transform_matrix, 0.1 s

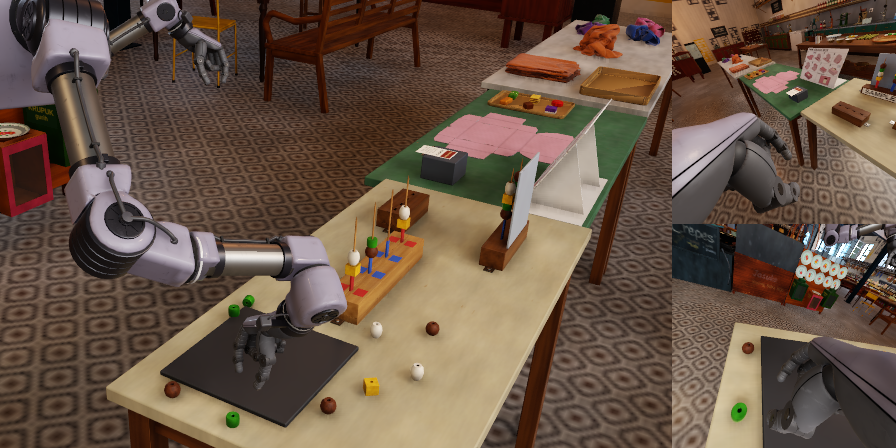R 233 -458 74, -25 -2 -97, -2 100 -2, 23, tips 15 20 125, 23 73 125, 5 44 74, -11 40 66, -27 38 60. L 549 400 333, 4 -37 -93, -97 -23 6, 18, tips 15 -24 124, 22 -69 126, 5 -44 74, -11 -40 66, -27 -38 59. Base. Camera -239 -1398 857, 50 75 -43, 85 -53 6
right matrix: -0.969 -0.018 -0.245 0.233 -0.013 1.000 -0.021 -0.458 0.246 -0.018 -0.969 0.074; gripper: 0.023; thumb: 0.015 0.020 0.125; index: 0.023 0.073 0.125; middle: 0.005 0.044 0.074; ring: -0.011 0.040 0.066; little: -0.027 0.038 0.060
left matrix: 0.236 -0.971 0.036 0.549 -0.898 -0.232 -0.374 0.400 0.371 0.056 -0.927 0.333; gripper: 0.018; thumb: 0.015 -0.024 0.124; index: 0.022 -0.069 0.126; middle: 0.005 -0.044 0.074; ring: -0.011 -0.040 0.066; little: -0.027 -0.038 0.059
base: 0.000 0.000 0.000

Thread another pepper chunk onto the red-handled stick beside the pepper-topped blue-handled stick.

right matrix: -0.967 -0.076 -0.243 0.213 -0.068 0.997 -0.043 -0.470 0.246 -0.025 -0.969 0.058; index: 0.022 0.072 0.125
left matrix: 0.236 -0.971 0.036 0.549 -0.898 -0.232 -0.373 0.400 0.371 0.056 -0.927 0.333; thumb: 0.015 -0.023 0.124
